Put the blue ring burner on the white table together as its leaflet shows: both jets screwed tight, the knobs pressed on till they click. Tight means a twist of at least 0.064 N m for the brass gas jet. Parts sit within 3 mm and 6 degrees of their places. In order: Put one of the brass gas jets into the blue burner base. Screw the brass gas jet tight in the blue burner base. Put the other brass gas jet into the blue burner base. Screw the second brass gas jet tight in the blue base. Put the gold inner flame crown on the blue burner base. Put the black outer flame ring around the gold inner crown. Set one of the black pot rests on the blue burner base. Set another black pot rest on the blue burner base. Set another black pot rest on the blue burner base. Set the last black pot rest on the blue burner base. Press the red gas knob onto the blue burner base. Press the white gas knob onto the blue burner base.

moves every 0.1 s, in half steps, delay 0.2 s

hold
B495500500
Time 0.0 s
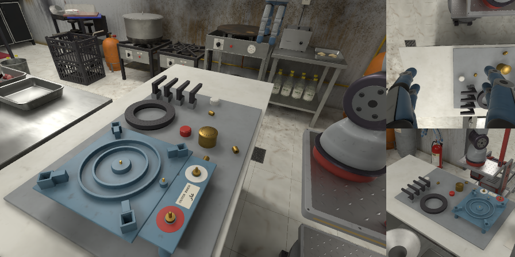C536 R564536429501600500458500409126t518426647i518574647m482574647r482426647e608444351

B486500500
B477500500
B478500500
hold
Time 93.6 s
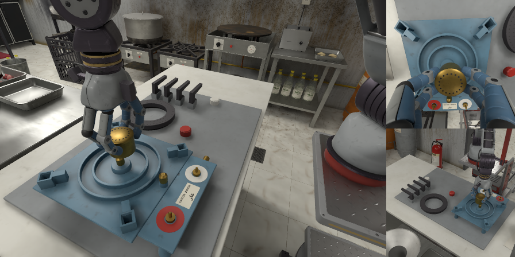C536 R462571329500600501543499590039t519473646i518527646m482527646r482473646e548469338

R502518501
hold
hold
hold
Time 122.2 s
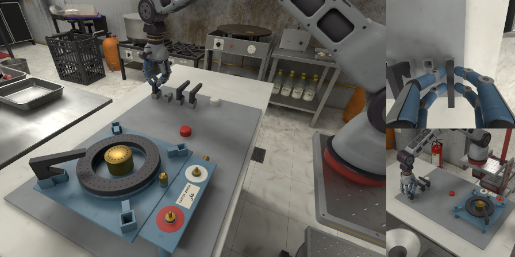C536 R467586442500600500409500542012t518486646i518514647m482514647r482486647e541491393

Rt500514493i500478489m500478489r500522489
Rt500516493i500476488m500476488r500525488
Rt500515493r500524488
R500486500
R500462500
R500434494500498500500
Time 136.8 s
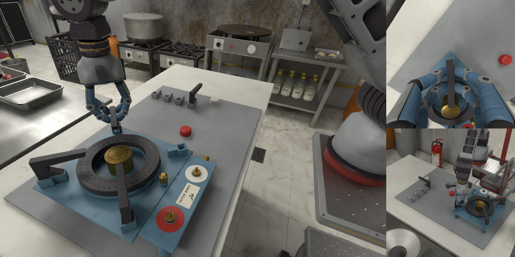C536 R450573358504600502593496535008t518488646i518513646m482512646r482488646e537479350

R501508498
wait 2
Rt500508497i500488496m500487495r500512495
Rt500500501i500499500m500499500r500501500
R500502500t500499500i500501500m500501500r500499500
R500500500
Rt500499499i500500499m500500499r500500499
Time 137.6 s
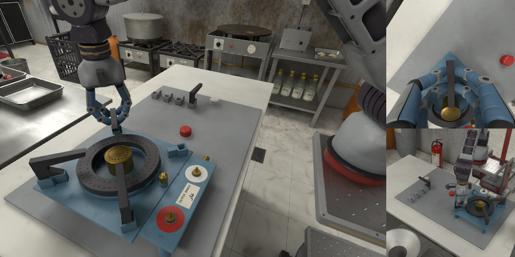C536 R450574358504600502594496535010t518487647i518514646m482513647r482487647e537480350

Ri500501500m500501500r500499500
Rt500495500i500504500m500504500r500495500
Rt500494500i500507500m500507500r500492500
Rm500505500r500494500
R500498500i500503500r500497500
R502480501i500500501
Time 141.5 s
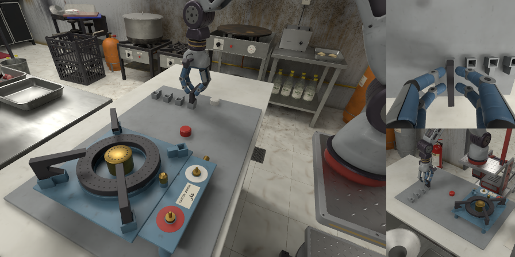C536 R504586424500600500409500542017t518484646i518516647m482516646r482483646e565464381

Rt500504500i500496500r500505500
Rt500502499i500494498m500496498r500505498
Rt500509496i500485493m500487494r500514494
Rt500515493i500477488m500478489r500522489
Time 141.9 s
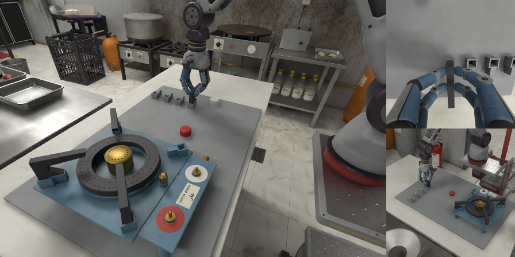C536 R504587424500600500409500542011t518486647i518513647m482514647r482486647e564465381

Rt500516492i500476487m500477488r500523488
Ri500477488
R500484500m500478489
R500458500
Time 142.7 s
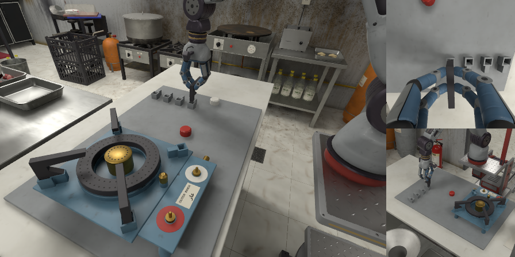C536 R504578423500600500408500539008t518487646i518511646m482512646r482488646e567462379

R484480406500426500500
R481486397500418500500
R482486395500416500500
R481484397498416499500
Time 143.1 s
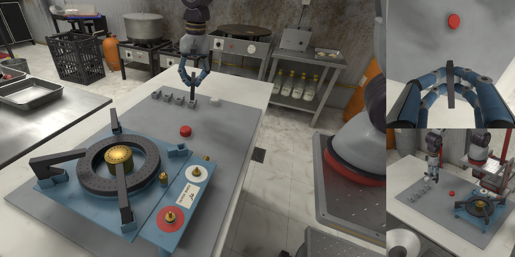C536 R501570407500600501400500497008t518487646i518511646m482512646r482488646e571457370

R481484397498418499500
R482486395500418500500
R482486393500416500500
R482484395500416500500
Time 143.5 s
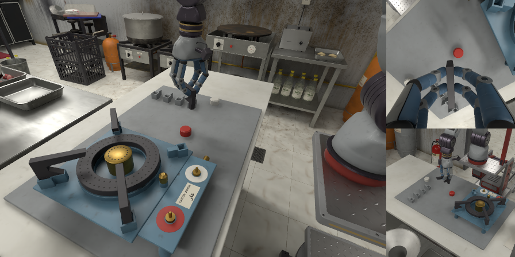C536 R498568386500600500419500442008t518487646i518511646m482512646r482488646e573454361

R481484397498416499500
R484486396498416499500
R483486397498418499500
R483484397499418502500
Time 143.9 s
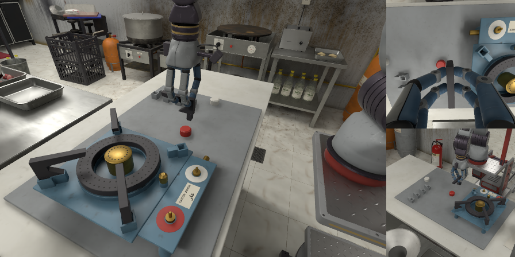C536 R495565365500600501465501406008t518487646i518511646m482512646r482488646e574453353

R484488406499426502500
R487496420500438500500
R490512447498456499500
R493526472498476499500
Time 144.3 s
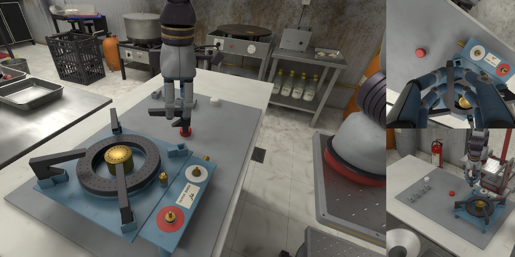C536 R491563345500600501519501402008t518487646i518511646m482512646r482488646e574453345

R497530490
R499516497500498500500
R502502501
R502498501
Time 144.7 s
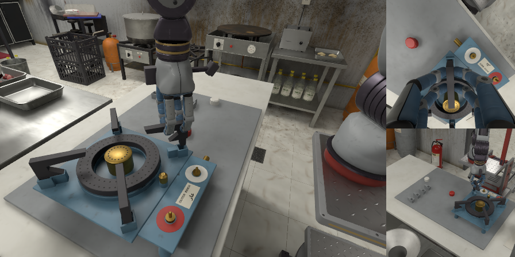C536 R490568339500600500534500406008t518487646i518511646m482512646r482488646e570454343

hold
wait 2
R498500499499502497500
R496500499498502493500
R494502500498502493500
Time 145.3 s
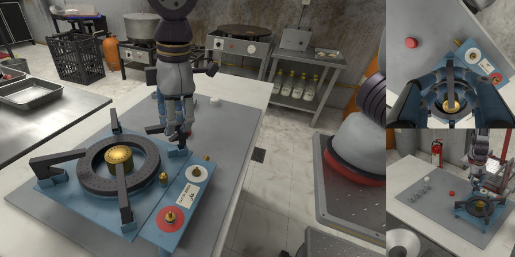C536 R491568339500600500535500406008t518487646i518511646m482512646r482488646e570454343

R496502500498500493500
R496504499498500493500
R496504499
R498508499
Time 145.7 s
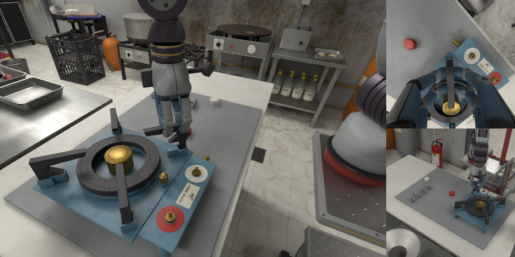C536 R490568339505600499534497406008t518487646i518511646m482512646r482488646e567456343

R500510500
R500510500
R500510500
R500510500
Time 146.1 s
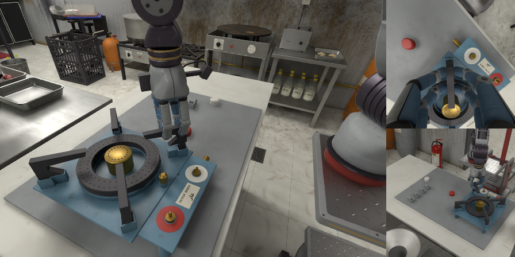C536 R489570339507600499533497406008t518487646i518511646m482512646r482488646e565457343

R500510500
R500510500
R500510500
R500510500
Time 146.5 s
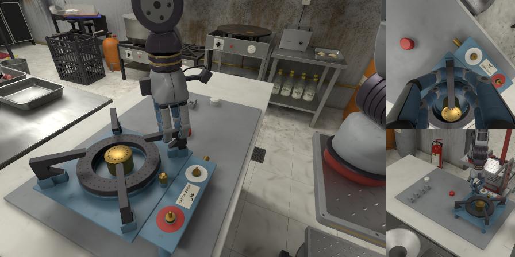C536 R489572339507600499533497406008t518487646i518511646m482512646r482488646e564458343

R500506500
R500504500
hold
hold
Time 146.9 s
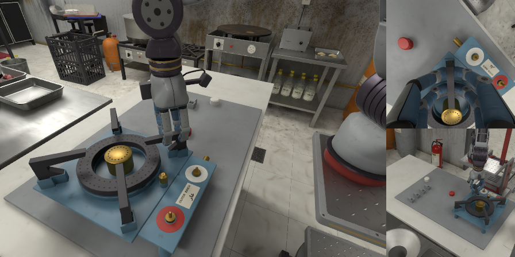C536 R489574339507600499533497406008t518487646i518512646m482512646r482488646e563458343

Rt500508497i500488495m500489496r500512495
R500500500t500499500i500499500m500499500r500501500
R500498500i500501500m500501500r500499500
R500498500
R500498500t500500499i500500499m500500499r500499500
Rt500499500i500500499m500500499
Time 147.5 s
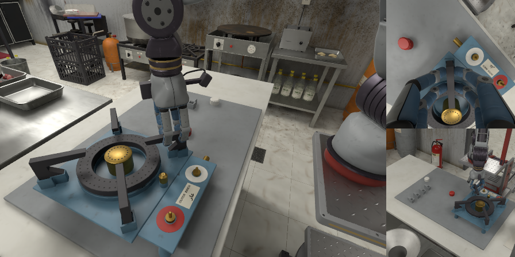C536 R489574339507600499533497406012t518486646i518514647m482514646r482486646e563458343

Rt500495500i500505500m500505500r500495500
Rt500494500i500508500m500506500r500494500
Rt500495500i500506500r500495500
R500498500
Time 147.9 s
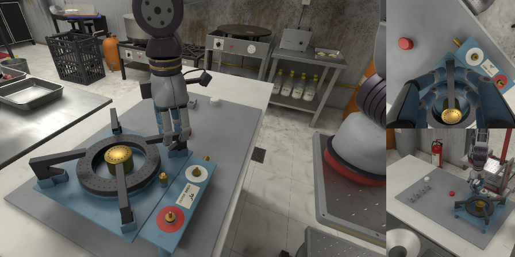C536 R489574339507600499533497406017t518483646i518516646m482516646r482484646e563458343

R500476500t500500501m500501501
R501450503500502500500
R504440517
R508450537502500501500t500499500i500501500m500501500r500498500
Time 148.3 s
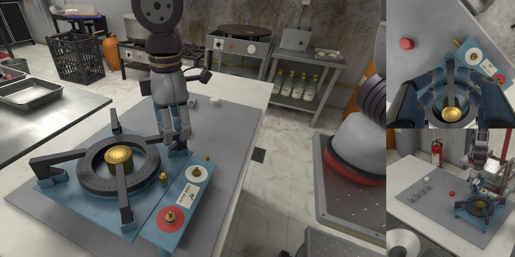C536 R489571339507600499533497406025t518479646i518521646m482520646r482480646e564458343

R513490567501500503500t500495500i500505500m500505500r500495500
R518534590500500504500t500491500i500508500m500508500r500491500
R521572608500500504500i500508500m500508500
R523580611502500505500
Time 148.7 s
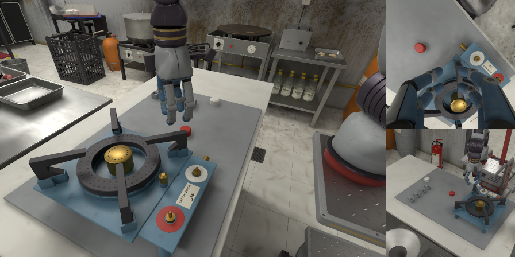C536 R491565349505600499533497406030t518477647i518523646m482523647r482477646e570455346

R523580609502500505500
R521576598502500507500
R515568570502500505500
R508556535
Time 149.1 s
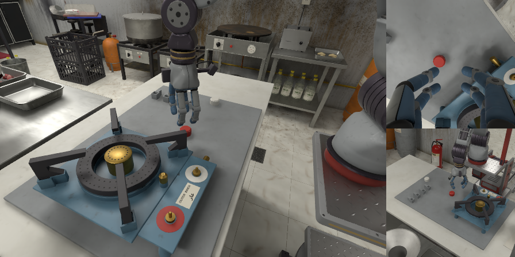C536 R495580371502600499533498406043t518471647i518529646m482529647r482471646e566457355

R502534511
hold
hold
hold
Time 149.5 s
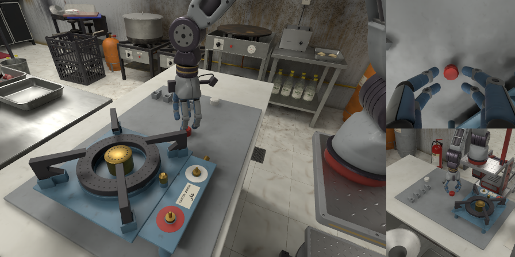C536 R497590378500600500533500406043t518471647i518530646m482529647r482471646e561460360

hold
R501514498
R501528498
R501534498
R501530498t500502500i500499500m500498500r500502500
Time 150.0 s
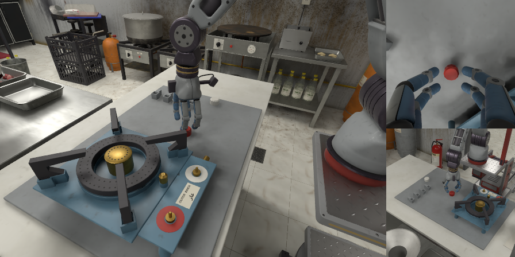C536 R497591378500600500533500406043t518471647i518530646m482529647r482471646e561461360

R498526499t500506500i500495500m500494500r500505500
R500524500t500509500i500492500m500491500r500508500
R500516500t500510500i500489500m500489500r500511500
Rt500511500i500488500m500489500r500512500
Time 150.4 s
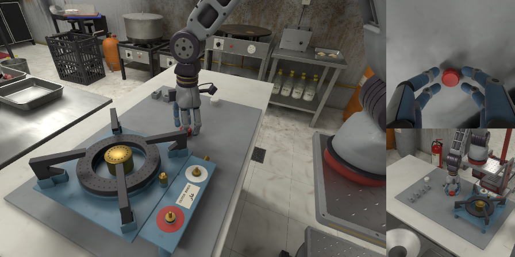C536 R497597377500600500533500406040t518473647i518529646m482528647r482472646e557463361

Rt500505500i500494500m500494500r500505500
Rt500504500i500495500m500495500r500505500
Rt500503499i500497499m500496498r500504499
Rt500508497i500489496m500488495r500512496
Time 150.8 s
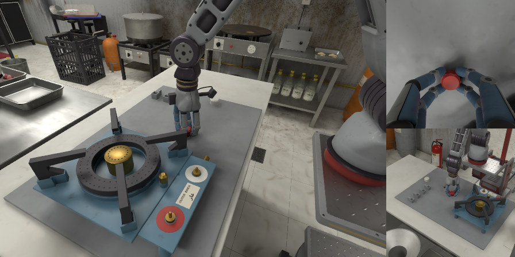C536 R497599377500600500533500406016t518485647i518517647m482516647r482484647e556464361

Rt500513494i500482492m500481491r500518492
Rt500511495i500484493m500484493r500516493
Rt500509496i500487495m500487495r500513494
R500486500t500507497i500488496m500488496
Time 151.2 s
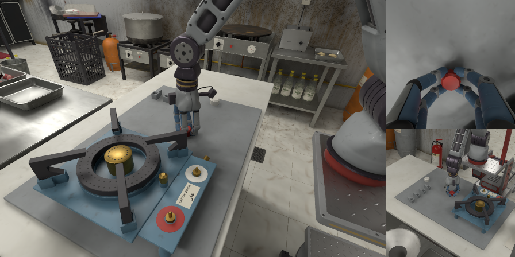C536 R497599377500600500533500406010t519488646i518514646m482513645r482487646e556464361

R500462500
R500434500i500488495m500488495r500512495
R500416500
R499402497m500489495
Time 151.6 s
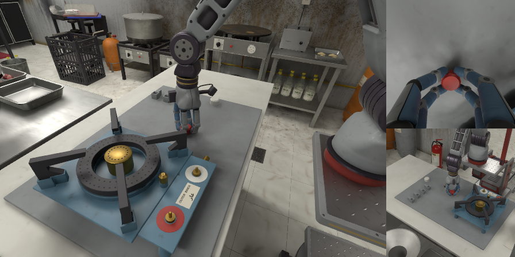C536 R497596377500600500533500406010t519488645i518514646m482513646r482487646e558463361

R500398494i500489495
R498404476
R496418447t499507497i500488495
R491444416
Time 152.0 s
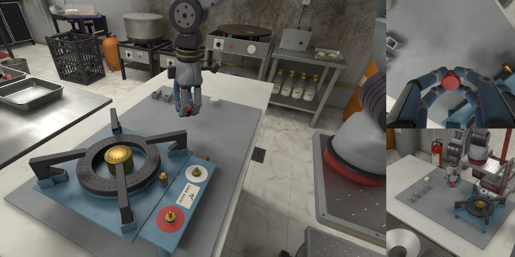C536 R497577377500600500533500406010t519488646i518514645m482513646r482487646e569456358

R491474392
R489498376t500508497i500487495m500488495r500513495
R491506371
R489510370m500487495r500513494
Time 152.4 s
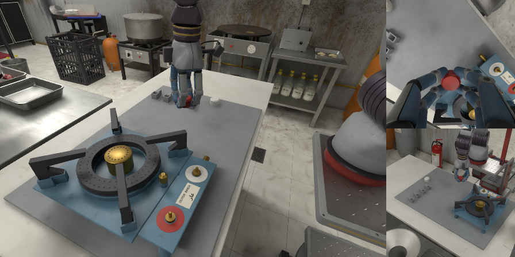C536 R496565362500600501533501406010t519488646i518514645m482513645r482487646e575452351

R490510372
R488510372m500488496
R490508372i500488495r500513495
R488510372
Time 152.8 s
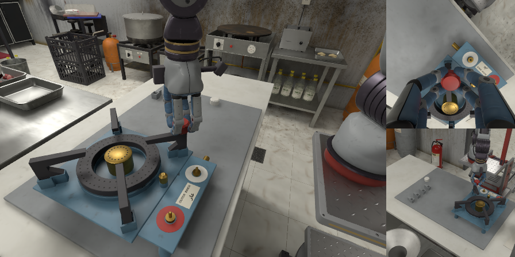C536 R494567336500600501533501406010t519488646i518514645m482513645r482487646e573453341

R489512374
R491528392t499507497m500489495r500512495
R493550421i500489496m500490496
R496560454t499506497r501511495
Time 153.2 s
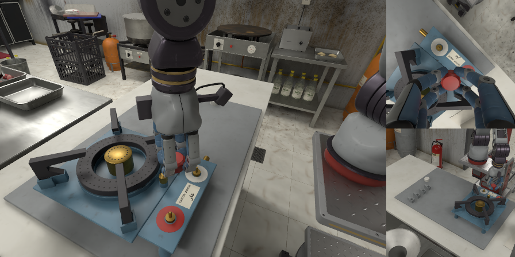C536 R492569310500600501533501406010t519488646i518514645m482513646r482487646e569456331

R498554478
R500536496
R500518500t500508497i501488495m501488495r501513495
Rt500509496i501486494m501487494r501515494
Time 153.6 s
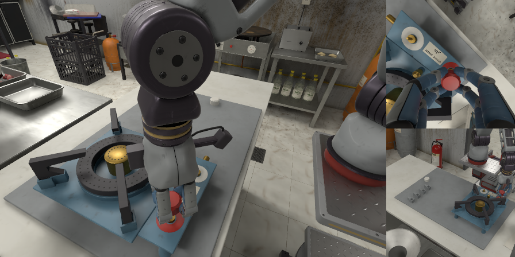C536 R491579298500600501533501406010t518487645i518514645m482513646r482487646e563461325

Rt500510496m501486494
hold
hold
R499502502
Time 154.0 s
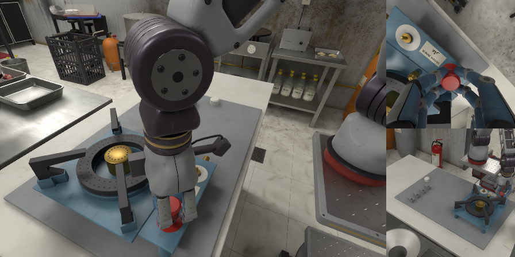C536 R491581298500600500533500406010t519488645i518514645m482512646r482487646e562461324

R497506501
R497510501
R498512499
R500512500t499508497m501487495r501515494
R500512500
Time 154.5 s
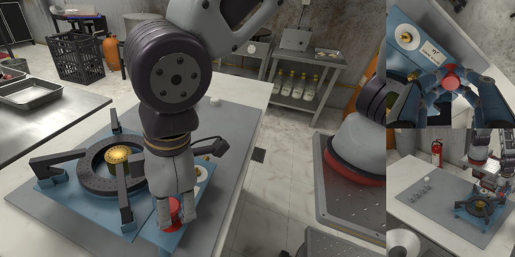C536 R491582298500600500533500406010t519488645i518514645m482512646r482487646e561462324

R500510500
R500510500
R500510500i501487495m501488495r501514494
R500510500
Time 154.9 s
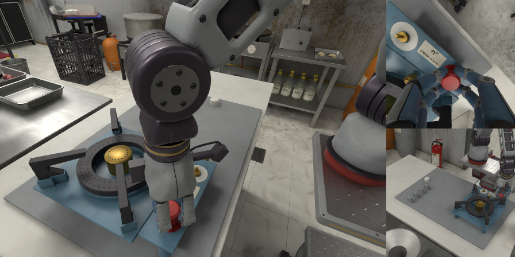C536 R491585298500600500533500406010t519488646i518514645m482513646r482487646e560463324

R500510500
R500512500
R500516500
R500518500
hold
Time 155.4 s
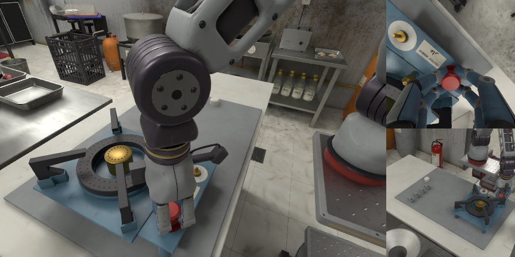C536 R491586298500600500533500406010t519488645i518513645m482512645r482487645e560463323

R500498500t500509496i500486494m500485494r500514494
hold
hold
hold
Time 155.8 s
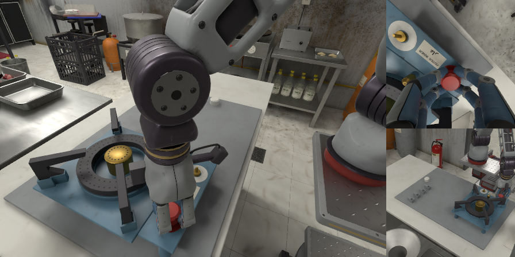C536 R491586298500600500533500406010t519488645i518514645m482512645r482487645e560463324

hold
hold
R500498500
R500496500
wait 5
R500496500t500505498i500493497m500493497r500508497
R500494500t500501500i500499500m500499500r500501500
R500492500t500499500i500501500m500501500r500499500
hold
R500494500t500499499i500500499m500500499r500499499
Ri500501499m500500499
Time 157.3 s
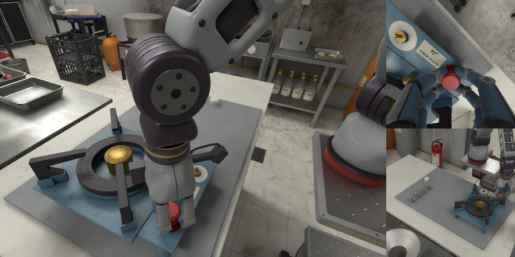C536 R491585298500600500533500406012t519487646i518515646m482514646r482486646e560463324

Rt500495499i500504499m500505499r500496499
Rt499490500i500510500m500510500r500490500
Rt499485501i500515501m500515500r500486501
Rt499490501i500510501m500510501r500491501
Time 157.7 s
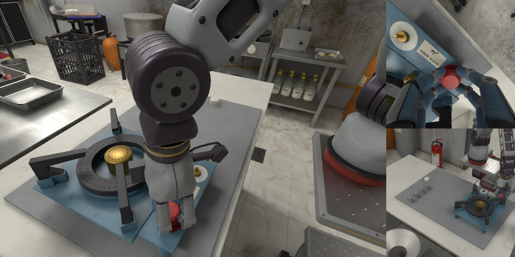C536 R491585298500600500533500406019t519483645i518518645m482517646r482483645e560463324

R500498500t500496501i500504501m500505501
R500476500t500501500m500500501
R501446503i500498500m500499500
R502416505t500501500i500499500
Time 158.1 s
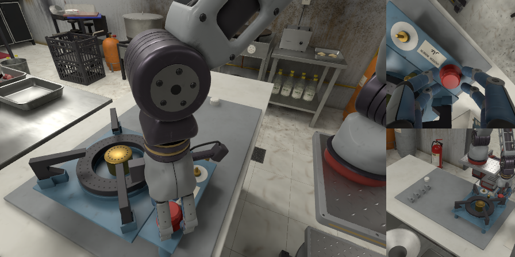C536 R491584298500600500533500406041t518471646i518529646m482529647r482472646e560462324

R504402512t500498500i500501500m500502499r500498500
R511412538498502499500m500502500
R521436570498504499500
R530474603501508498500
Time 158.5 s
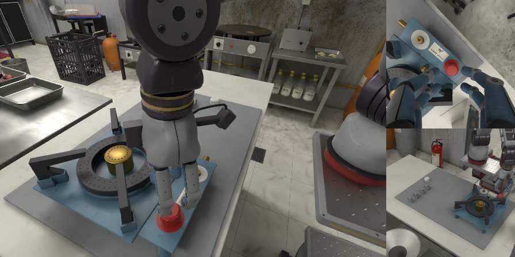C536 R491567300499600500533500406040t518472646i518528646m482528646r482472646e567458327

R536504620503510499500
R538524632501510498500
R538528632500510500500
R538528632502510501500
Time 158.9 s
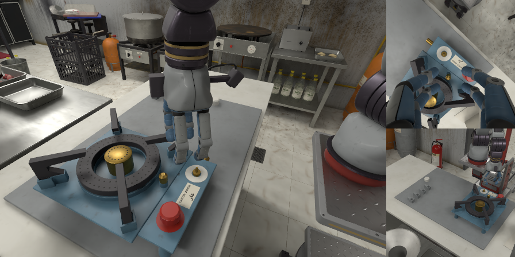C536 R497563321500600500527500404042t518470646i518529646m482530647r482471646e576452336

R538528632502510501500
R540528632502510501500
R540528632503510499500
R538528632503510499500
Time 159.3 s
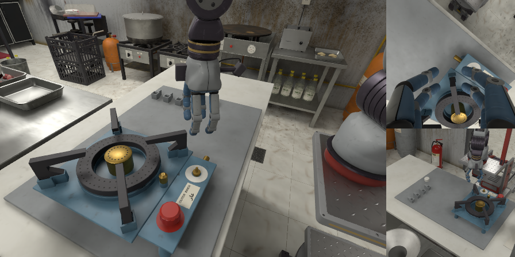C536 R505569348500600499521499402043t518470646i518529646m482530647r482471646e581450345

R536530631503510499500
R538530632502512501500
R538528632502510501500
R539528634503510499500
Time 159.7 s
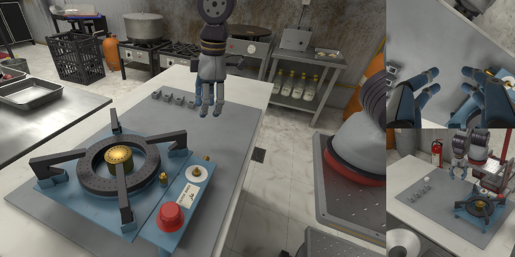C536 R513574375500600499514499401043t518470646i518529646m482530647r482471646e582450354

R538528634503510499500
R538528634503510499500
R538528632502510501500
R535528622502510501500
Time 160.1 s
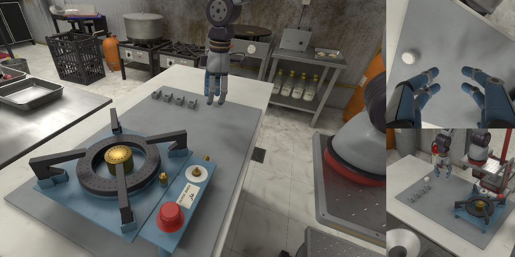C536 R520580402500600499506499400043t518470646i518529646m482530647r482471646e580452365

R531530610503510499500
R519536575
R511540540
R502526511
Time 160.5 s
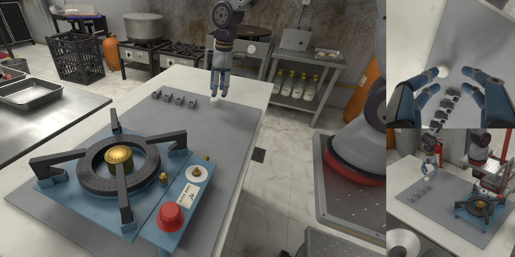C536 R527586425500600499499499400043t518470646i518529646m482530647r482471646e578457378

R501512503
hold
hold
hold
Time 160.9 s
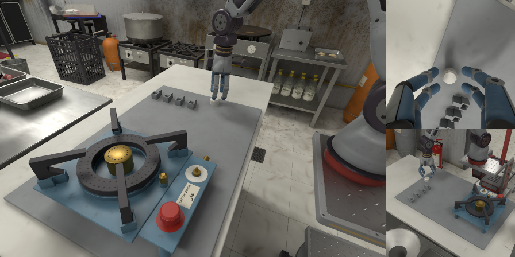C536 R528591428500600500499500400043t518470646i518529646m482530647r482471646e575460383

R491512501
R483524504500502500500
R483532504
R493528502t500501500i500499500m500498500r500501500
R497528501t500505500i500495500m500495500r500505500
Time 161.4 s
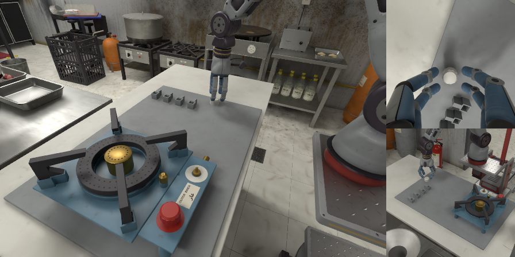C536 R526593429500600500499500400043t518470646i518529646m482530647r482471646e573461384

R500524500t500508500i500492500m500492500r500508500
R500516500t500510500i500489500m500489500r500511500
Rt500511500i500489500m500488500r500511500
Rt500501500i500498500m500497500r500502500
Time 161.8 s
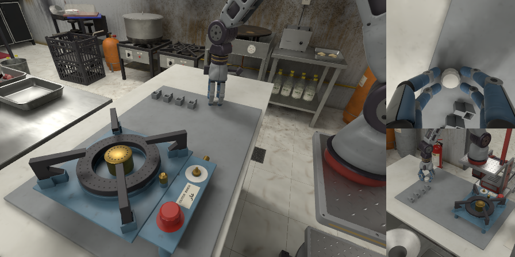C536 R525599429501600500499500400035t518475646i518525646m482526647r482474646e570464387

Rt500507498i500490497m500490497r500510497
Rt500513495i500481492m500482492r500518493
Rt500517494i500477490m500478490r500522491
Ri500481492
